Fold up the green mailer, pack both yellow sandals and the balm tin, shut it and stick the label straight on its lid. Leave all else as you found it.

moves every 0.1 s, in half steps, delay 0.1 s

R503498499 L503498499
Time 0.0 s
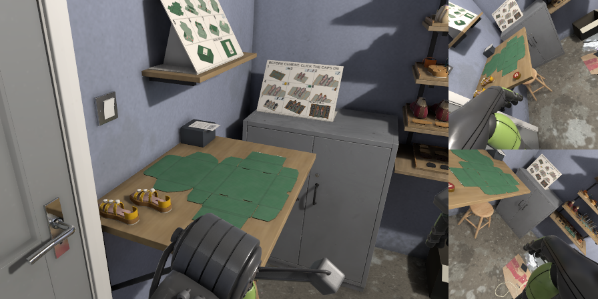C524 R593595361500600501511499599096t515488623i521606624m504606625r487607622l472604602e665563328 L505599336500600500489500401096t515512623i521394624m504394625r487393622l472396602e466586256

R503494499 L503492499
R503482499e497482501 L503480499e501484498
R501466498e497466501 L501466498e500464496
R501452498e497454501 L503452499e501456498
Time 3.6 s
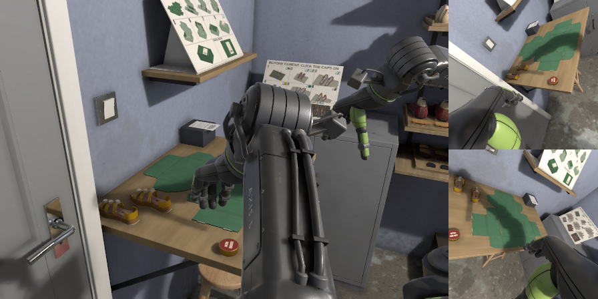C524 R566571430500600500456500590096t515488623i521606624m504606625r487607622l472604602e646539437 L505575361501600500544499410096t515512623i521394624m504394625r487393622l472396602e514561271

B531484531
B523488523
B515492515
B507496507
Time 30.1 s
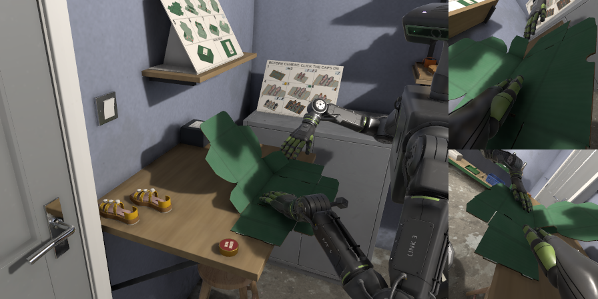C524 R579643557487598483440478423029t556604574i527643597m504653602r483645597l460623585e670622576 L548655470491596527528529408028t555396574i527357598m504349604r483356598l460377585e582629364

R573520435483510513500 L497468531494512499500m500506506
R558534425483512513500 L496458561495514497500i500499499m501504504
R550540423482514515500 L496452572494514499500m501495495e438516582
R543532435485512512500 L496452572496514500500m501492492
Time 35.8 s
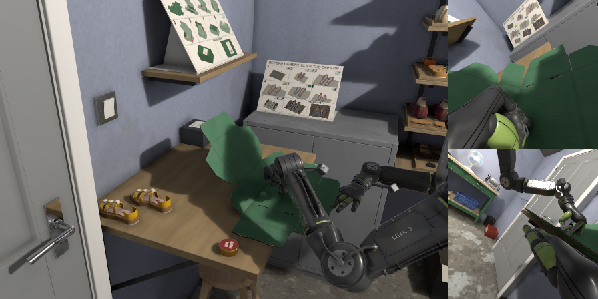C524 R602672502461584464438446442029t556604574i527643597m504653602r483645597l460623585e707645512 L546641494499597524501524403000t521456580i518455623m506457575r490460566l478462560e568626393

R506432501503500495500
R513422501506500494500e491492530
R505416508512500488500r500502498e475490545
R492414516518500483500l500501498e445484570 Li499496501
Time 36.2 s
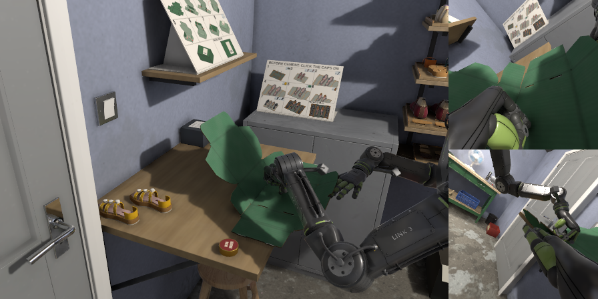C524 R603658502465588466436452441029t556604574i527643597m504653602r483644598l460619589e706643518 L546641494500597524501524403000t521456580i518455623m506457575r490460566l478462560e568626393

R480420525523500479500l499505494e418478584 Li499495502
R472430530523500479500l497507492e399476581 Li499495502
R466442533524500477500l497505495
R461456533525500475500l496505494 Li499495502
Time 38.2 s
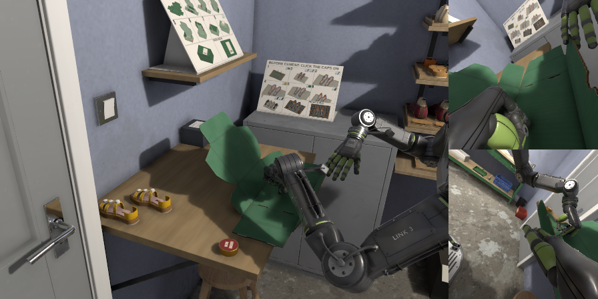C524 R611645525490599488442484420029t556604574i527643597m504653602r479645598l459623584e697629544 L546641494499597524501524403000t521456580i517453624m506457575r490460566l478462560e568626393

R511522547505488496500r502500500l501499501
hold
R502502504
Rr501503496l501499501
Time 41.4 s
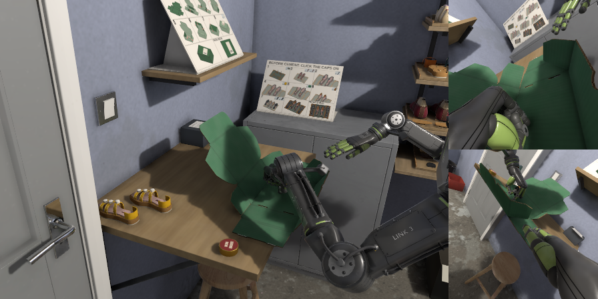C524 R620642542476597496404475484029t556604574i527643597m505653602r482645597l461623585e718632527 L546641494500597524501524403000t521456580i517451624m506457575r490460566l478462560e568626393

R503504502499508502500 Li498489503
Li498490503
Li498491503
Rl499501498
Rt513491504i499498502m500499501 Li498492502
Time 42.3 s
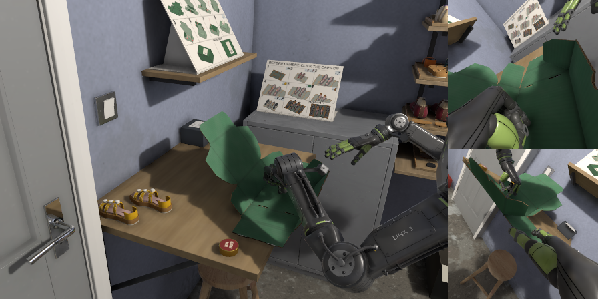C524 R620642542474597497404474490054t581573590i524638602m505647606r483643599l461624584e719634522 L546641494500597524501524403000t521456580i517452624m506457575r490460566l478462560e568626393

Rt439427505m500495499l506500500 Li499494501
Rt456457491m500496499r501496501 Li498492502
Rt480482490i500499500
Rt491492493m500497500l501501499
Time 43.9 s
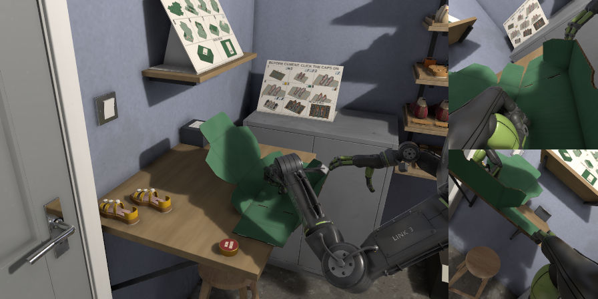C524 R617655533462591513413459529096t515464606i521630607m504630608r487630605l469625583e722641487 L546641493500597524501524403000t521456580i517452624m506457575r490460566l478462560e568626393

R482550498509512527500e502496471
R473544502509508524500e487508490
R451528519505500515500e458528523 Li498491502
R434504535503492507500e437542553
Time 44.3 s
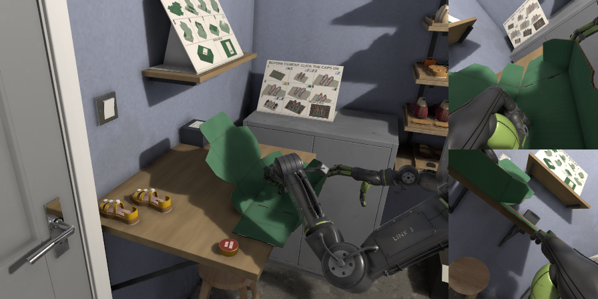C524 R612664532447581523425442532096t515464606i521630607m504630608r487630605l469625583e725639482 L546641493499597524501524403000t521456580i517452625m506457575r490460566l478462560e568626393

R453464530502488501500e451530552
R484430511500488500500e474514535 Li498490503
R491414495500492500500e471514517 Li498489503
R482416484500494500500m500501500e452524506 Li498489503
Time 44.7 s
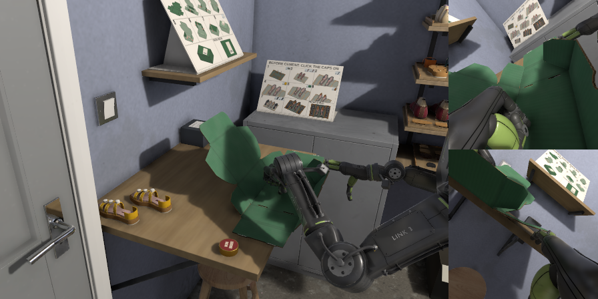C524 R602658536443580520425440526096t515464606i521630607m504630608r487630605l469625583e719643493 L546641494500597524501524403000t521456580i517453624m506457575r490460566l478462560e568626393

R472422473
R466428467500498500500e423532502
R459440456e425528515 Li498491502
R453452447500502500500i500502499e421524517
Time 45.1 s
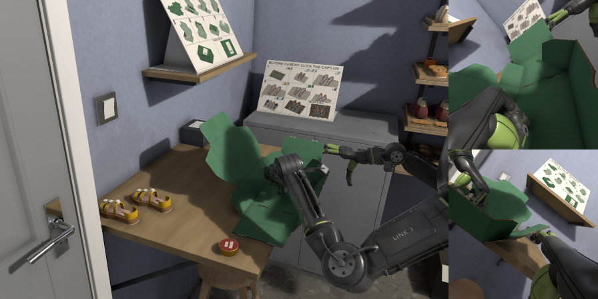C524 R596640530443580518424440524096t515464606i521629607m504631608r487630605l469625583e709648494 L546641493500597524501524403000t521456580i517452625m506457575r490460566l478462560e568626393

R447466441500506500500i501502499e411524507
R444478442500508500500e406522496 Li498489503
R454488446500510500500e418518480
R465492453500512500500e432510470
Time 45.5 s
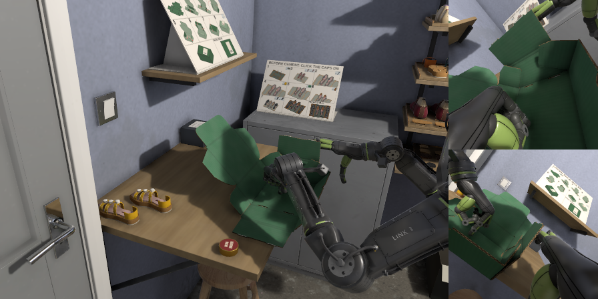C524 R585632518443580521425440527096t515464606i520630607m504631608r487630605l469625583e694652497 L546641494500597524501524403000t521456580i517453624m506457575r490460566l478462560e568626393

R469500467500512500500e439506474 Li498490502
R461506483500510500500i502500500e438504490
R453510500e436502517
R448508513499502497500i502499501e435496537 Li497487503
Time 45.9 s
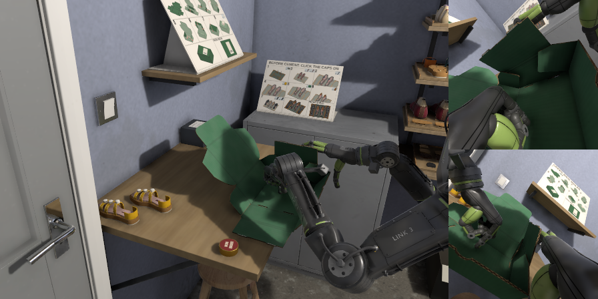C524 R577631510445579526428439534096t515464606i520631606m504631608r487630605l469625583e683654493 L546641493499597524501524403000t521456580i517451624m506457575r490460566l478462560e568626393

R447510517e436492543 Li498493503
R448514515500500500500i503499501e444490541
R464518513e462494524
Ri504498502e477498507
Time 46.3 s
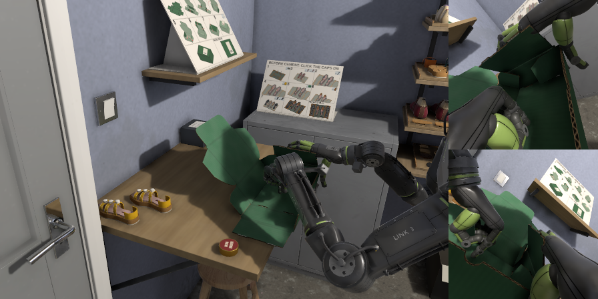C524 R566631512446580526429440535096t514464606i520631606m504631608r487630605l469625583e673652502 L546641493499597524501524403000t521456580i517451625m506457575r490460566l478462560e568626393

R498508503i503497502 Li498490503
Li498491502
Ri503497503
Ri503497503 L504538498i498493502
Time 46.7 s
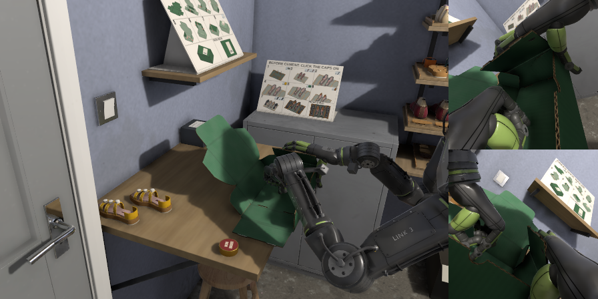C524 R565632513445579527429439535096t515463606i521631606m504631608r487630605l469625583e672652503 L546641493499597524501524403000t521456580i517452625m506457575r490460566l478462560e568626393

L503524499i498491502
Ri503496503 L503510499
Ri503496502 L504496500i498493502
Rt501500500 L504478498500500500500
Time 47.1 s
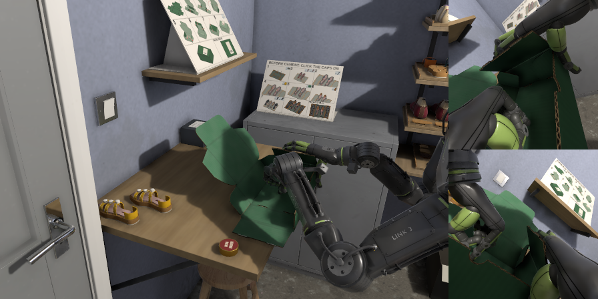C524 R564632513445579526429439535096t515463606i521631607m504631608r487630605l469625583e672652503 L546641493500598522501522402000t521456580i517451625m506457575r490460566l478462560e568625393

L492446483511496502500i499496501
Rt501500501i501495503 L476428462522494502500i501504499
Ri500495504 L467446435525494501500i501507498
L462476416521496501500
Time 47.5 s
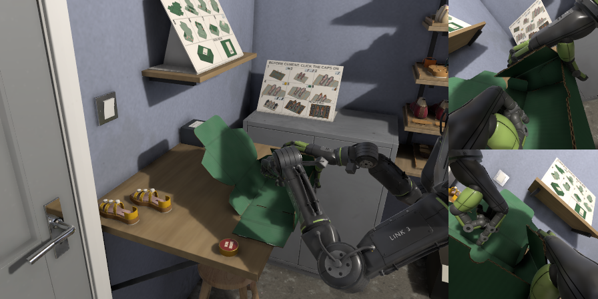C524 R564632513445579526429439535096t516463606i523631606m504631608r487630605l469625583e672652503 L542632490499596529503529404000t521456580i516446626m506457575r490460566l478462560e566624389

Rt499500500 L459492407518496502500
R505506503499500497500t499500499i500495503 L458494408518496502500
R505506503i500495503 L456492419521494501500
L450490432524492503500
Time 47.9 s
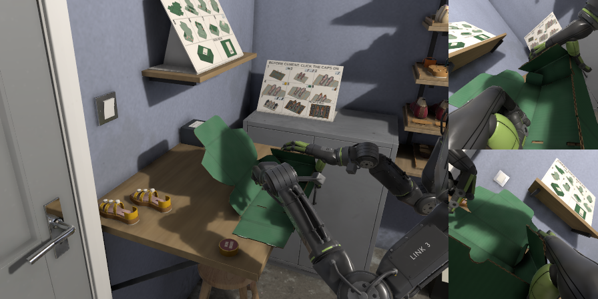C524 R564632513445579526429439535096t515463607i522630607m504631608r487630605l469625583e672652503 L533628471497590543506544410000t521456580i517452625m506457575r490460566l478462560e571624370

L446492443528490503500
Ri500496503 L444492454531488503500
L440496463529486499500
L438502478526486495500
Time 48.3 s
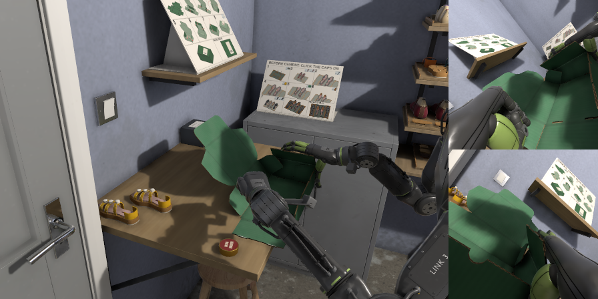C524 R564632513445579526429439535096t515463606i521629607m504631608r487630605l469625583e672652503 L521625459491579561511562422000t521456580i517452625m506457575r490460566l478462560e578627361

L436516508518488485500
Ri501496502 L432528534511488474500
L431532547508488467500
L435532549507488469500
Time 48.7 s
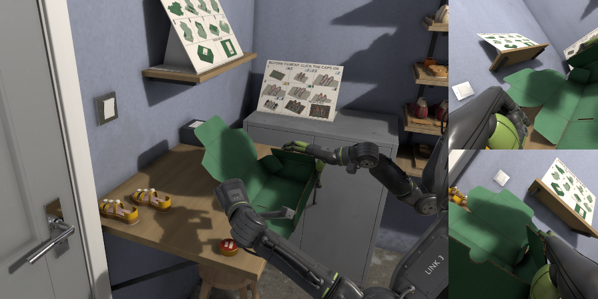C524 R564632513445579527429439535096t515463606i521629607m504631608r487630605l469625583e672652503 L506627459493569572525571434000t521456580i517452625m506457575r490460566l478462560e576630370

L451528552508494472500
L474520561507504476500
L505510576509516485500
Ri501497502 L530500582512526491500
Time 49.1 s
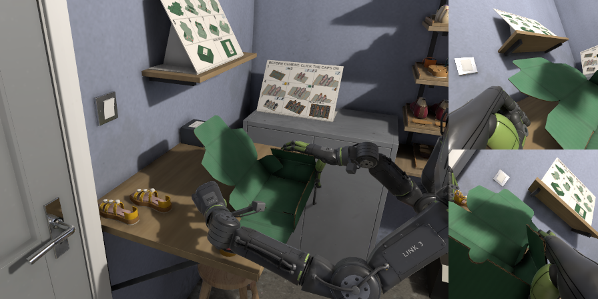C524 R564632513445579527429439535096t515463606i521629607m504631608r487630605l469625583e672652503 L494633470506564576542568440000t521456580i517452625m506457575r490460566l478462560e569627387

L539486566509526496500
L538472542506524501500
Rt500500501 L536464515506524509500i500501500
L538466495508526514500i500501500
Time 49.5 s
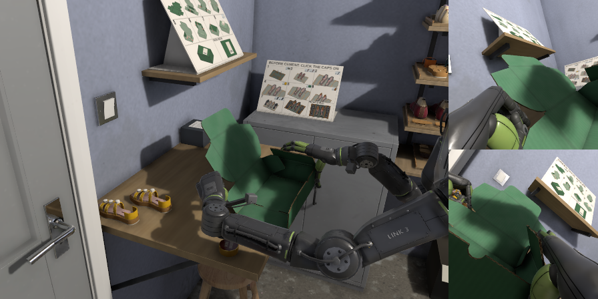C524 R564632513446580526429439535096t515463606i520629607m504631608r487630605l469625583e672652503 L500630484522558579533571438000t521456580i517452625m506457575r490460566l478462560e565622400

Ri503498503 L539470486509526520500
Rt499501500 L537474485510524522500
Rt500501500i504498503 L537478485507522523500
Rt499501500i504498502 L536484487507522523500i500498501
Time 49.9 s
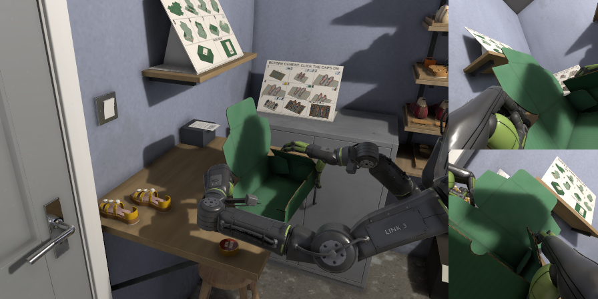C524 R564632513446580526429440536096t515463607i519629608m504631608r487630605l469625583e672653502 L507624482530556578512579439000t521456580i517454624m506457575r490460566l478462560e564619402

Rt500501500i504498501 L527490491503514514500
L515496498
Rt501500500i504499500 L509500501499500502500
Li499498501
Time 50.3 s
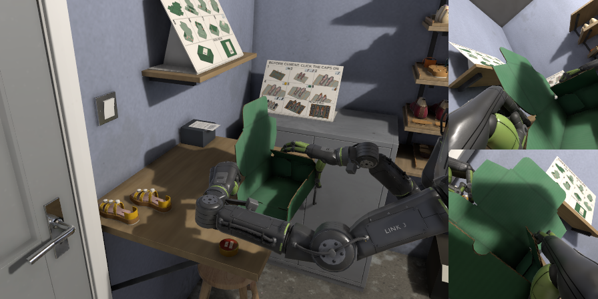C524 R564632513446580526429440536096t514464606i521629608m504631608r487630605l469625583e672653503 L511622480532556576497581442000t521456580i518453624m506457575r490460566l478462560e563618401

hold
R502504501t501500500 L511498502499500502500
R502512501i503499500e488496509 L522494495501508510500
R499522502e492494516 L532492489503516518500
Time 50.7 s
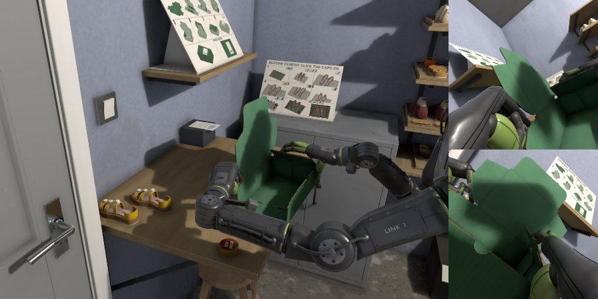C524 R564632513446580526429440536096t515464606i522629607m504631608r487630605l469625583e672653503 L512622480531556577496581442000t521456580i517452624m506457575r490460566l478462560e563618401

R501526503e494496517 L532496489505512522500
R502528504504498498500i501498502e493496515 L526502492506504518500i499500500
R504526505511498493500e488498512 L518504494504500509500i500501500
R505524508518500490500
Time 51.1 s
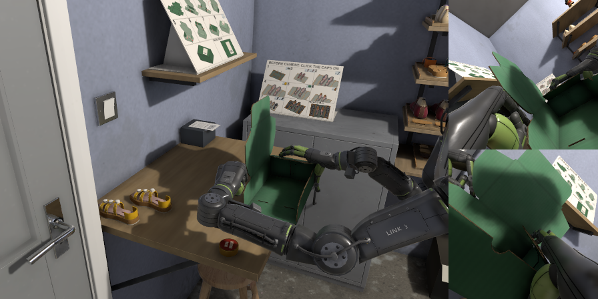C524 R563636513445579527428439534096t515464606i524631605m504631608r487630605l469625583e675652506 L517622478530557576481582446000t521456580i517451625m506457575r490460566l478462560e564620400

R505520508512500491500i499496503 Li499500500
R505516508505500496500i498495503 L501498498497498501500i500499500
Ri498495503m500499500 L482490484492488502500
R504508505i498495503 L462480463485476505500
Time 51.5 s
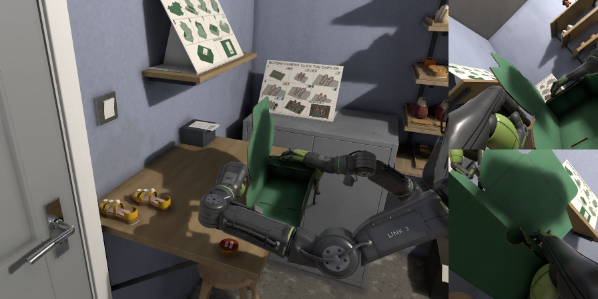C524 R564640514449579534426439529096t515464606i523631606m504631608r487630605l469625583e676651508 L517622478529557577480582446000t521456580i517452625m506457575r490460566l478462560e564620399

Ri498496503 L459480437482472506500
Rm501498501 L471484421481472505500i500498501e496494427
Ri498496503 L496486427479474504500
Ri498496503 L523488444475478503500
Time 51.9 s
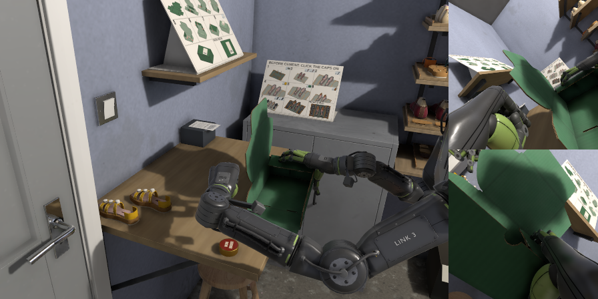C524 R564640514449579534426439528096t515464606i522630607m504631607r487630605l469625583e676652508 L508619466513567573489574434000t521456580i518454624m506457575r490460566l478462560e564621386

L551494466472484504500
L573498484470488503500
Rm500498501 L580506511476492501500
Rm500498502 L573514533483496501500
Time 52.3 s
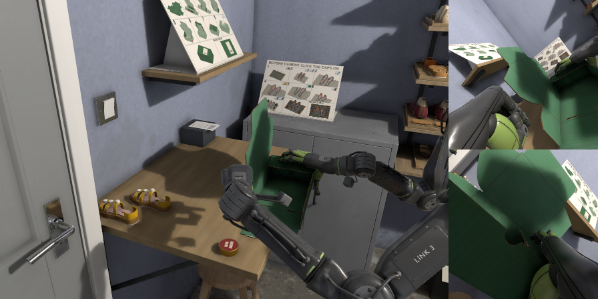C524 R564640514448579534426439528096t515464606i521630607m504631608r487630605l469625583e676651508 L516618456502581558497558419000t521456580i518452625m506457575r490460566l478462560e570623369

L568524554488500500500
L562530566491500499500
Rt499500501m500497501 L564532572493502500500
L561534573494504501500
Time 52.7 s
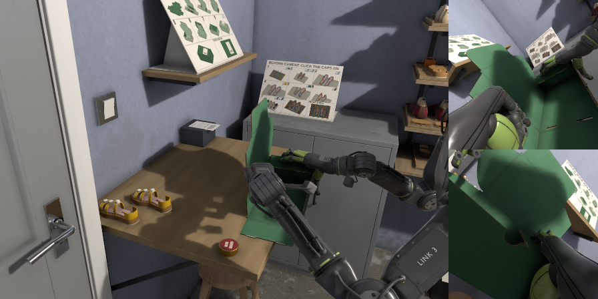C524 R564640514448579534426439528096t515464606i521629607m504631608r487630605l469625583e676651508 L530624466501587549499549413000t521456580i518452625m506457575r490460566l478462560e572625370

L554544576497506501500
L548554579500508500500
Rt499500500i499497501 L545560579503508499500
L542560573503508499500
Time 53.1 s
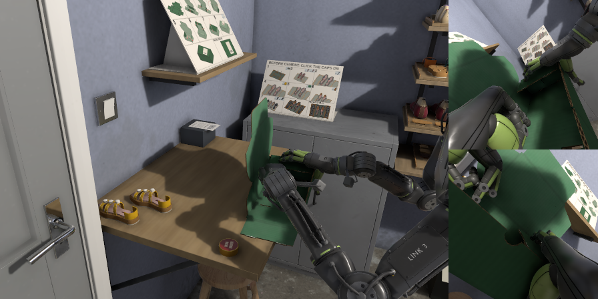C524 R564640514448579534426439528096t514464607i521629608m504630608r487630605l469625583e676651508 L541633482503588547495547412000t521456580i518452625m506457575r490460566l478462560e574630380

Rt501500499 L528548543
L511536509
L505538489i499499500
Ri499498502 L503550488
